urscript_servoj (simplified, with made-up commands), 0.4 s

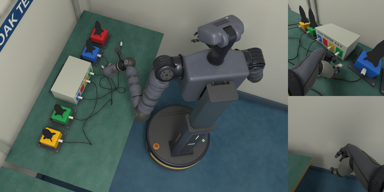R joints 7 30 -41 132 -5 -74 97, 452 -79 143, 32 56 -76, 87 -50 -1, 23, tips 15 21 125, 15 73 125, 6 44 74, -10 40 66, -21 40 59. L joints -25 19 18 122 -25 -86 129, 327 529 72, 56 33 -76, 53 -84 3, 0, tips 17 -36 123, 16 -57 124, 6 -45 62, -10 -43 56, -22 -42 51. Torso joints 762. Base. Camera -563 477 1635, 39 -10 -91, -14 -99 5
right: servoj([0.1229, 0.5292, -0.7103, 2.3034, -0.0889, -1.2985, 1.6893])
right: rq_move(194)
right: set_thumb([0.015, 0.021, 0.125])
right: set_index([0.015, 0.073, 0.125])
right: set_middle([0.006, 0.044, 0.074])
right: set_ring([-0.010, 0.040, 0.066])
right: set_little([-0.021, 0.040, 0.059])
left: servoj([-0.4285, 0.3282, 0.3144, 2.1213, -0.4345, -1.5065, 2.2458])
left: rq_move(255)
left: set_thumb([0.017, -0.036, 0.123])
left: set_index([0.016, -0.057, 0.124])
left: set_middle([0.006, -0.045, 0.062])
left: set_ring([-0.010, -0.043, 0.056])
left: set_little([-0.022, -0.042, 0.051])
set_torso([0.762])
set_base([0.000, 0.000, 0.0000])

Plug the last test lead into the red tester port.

right: servoj([0.1224, 0.5289, -0.7107, 2.3027, -0.0902, -1.2979, 1.6896])
right: set_little([-0.021, 0.040, 0.060])
left: servoj([-0.5401, 0.2361, 0.4941, 2.1522, -0.4445, -1.5834, 2.3547])
left: set_thumb([0.019, -0.053, 0.117])
left: set_index([0.019, -0.040, 0.117])
left: set_middle([0.006, -0.045, 0.063])
left: set_ring([-0.011, -0.044, 0.055])
set_base([0.000, 0.000, 0.0001])
